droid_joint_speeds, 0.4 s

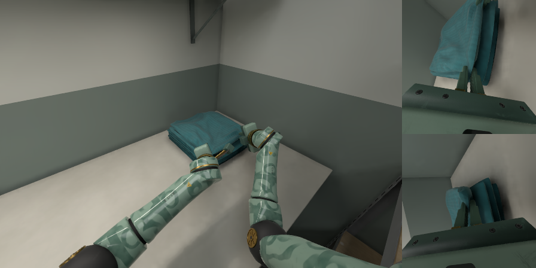R joints 46 -6 32 87 164 70 26, 699 -391 883, 86 -11 -50, -51 -20 -83, 7. L joints 61 -16 -64 64 12 -67 7, 620 -199 884, 79 -35 -50, -59 -23 -77, 7. Torso joints 261. Base. Head -18 35. Camera 183 -27 1313, 78 -25 -57, -31 -95 0

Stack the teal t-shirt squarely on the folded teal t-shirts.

[-0.05, -0.05, 0.05, 0.11, -0.01, 0.05, -0.08, 1.00, -0.06, 0.01, -0.01, 0.11, -0.02, -0.09, 0.03, 1.00, 0.001, 0.000, 0.000, 0.000, 0.00, 0.00]
